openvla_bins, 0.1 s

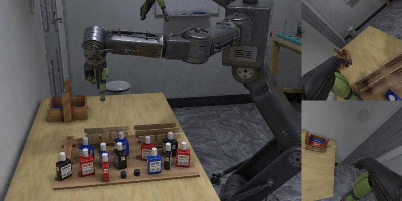R 17 -367 1526, 0 93 37, -93 -13 33, 96, tips 15 -12 123, 21 106 124, 4 106 125, -13 107 122, -28 104 102. L -163 -30 1144, -1 93 38, 16 37 -91, 96, tips 15 12 123, 24 -105 124, 6 -106 125, -10 -40 67, -21 -39 60. Base. Camera 611, 0 -93 -37

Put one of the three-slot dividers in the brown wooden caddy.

128 128 128 128 128 128 255 128 128 128 128 128 128 128 128 128 128 128 128 128 128 128 128 129 128 128 128 128 255 128 126 129 128 131 129 128 131 128 128 128 128 128 128 128 128 128 128
